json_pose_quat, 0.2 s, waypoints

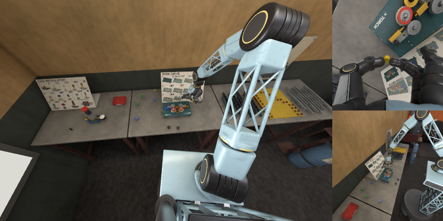R 672 16 982, 0 0 -100, 62 78 0, 10, tips 0 -19 159, 30 94 176, 0 14 160, -30 95 176. Base. Camera 11 208 1770, 56 4 -83, 7 -100 0
{"arm": {"position": [0.672, 0.016, 0.982], "rotation": [0.001, -0.330, -0.944, 0.002], "gripper": 0.010, "thumb": [0.000, -0.019, 0.159], "index": [0.030, 0.094, 0.176], "middle": [0.000, 0.014, 0.160], "ring": [-0.030, 0.095, 0.176]}, "base": [0.000, 0.000, 0.000]}

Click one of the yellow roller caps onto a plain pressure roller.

{"arm": {"position": [0.660, 0.077, 0.982], "rotation": [0.002, -0.312, -0.950, -0.002], "gripper": 0.000, "thumb": [0.000, -0.007, 0.151], "middle": [0.000, -0.004, 0.150], "ring": [-0.030, 0.096, 0.176]}}
